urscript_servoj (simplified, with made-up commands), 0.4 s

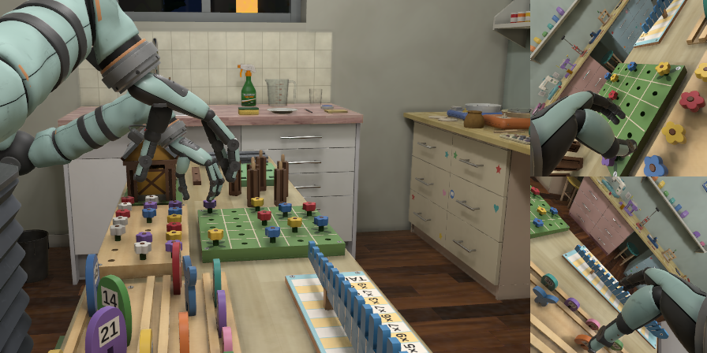R joints 43 54 -35 134 79 -121 106, 430 -183 198, 0 0 -100, 100 0 0, 81, tips 13 -10 103, 18 89 104, 3 90 105. L joints 11 23 -1 114 55 -93 25, 457 260 56, 1 0 -100, -96 29 -1, 35, tips 12 -16 104, 20 -63 105, 5 -64 106. Torso joints 265. Base. Camera 424 -813 334, 15 96 -22, 99 -15 0
right: servoj([0.7435, 0.9363, -0.6047, 2.3410, 1.3804, -2.1082, 1.8523])
right: rq_move(0)
right: set_thumb([0.013, -0.010, 0.103])
right: set_index([0.018, 0.089, 0.104])
right: set_middle([0.003, 0.090, 0.105])
left: servoj([0.1849, 0.3996, -0.0205, 1.9842, 0.9562, -1.6248, 0.4450])
left: rq_move(143)
left: set_thumb([0.012, -0.016, 0.104])
left: set_index([0.020, -0.063, 0.105])
left: set_middle([0.005, -0.064, 0.106])
set_torso([0.265])
set_base([0.000, 0.000, 0.0000])

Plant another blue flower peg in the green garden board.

right: servoj([0.7454, 0.9351, -0.6050, 2.3379, 1.3806, -2.1082, 1.8509])
left: servoj([0.0181, 0.3973, 0.0056, 2.0761, 0.9302, -1.5618, 0.3921])
left: rq_move(142)
left: set_thumb([0.013, -0.015, 0.104])
left: set_middle([0.005, -0.064, 0.105])
set_base([0.000, 0.000, 0.0001])
